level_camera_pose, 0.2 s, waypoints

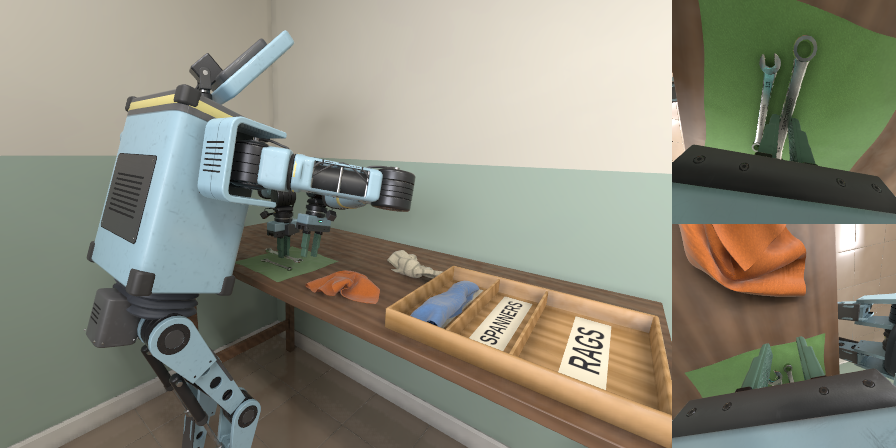R -78 324 995, -15 98 -16, -64 -22 -74, 35. L -179 369 1118, 0 100 -1, 66 1 75, 15. Base. Camera 1246, 0 22 97, 100 -2 0
R480581499485598484436478426035 L455592530500600499566501575015 B500500500

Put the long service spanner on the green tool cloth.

L455593529500600499566501575000
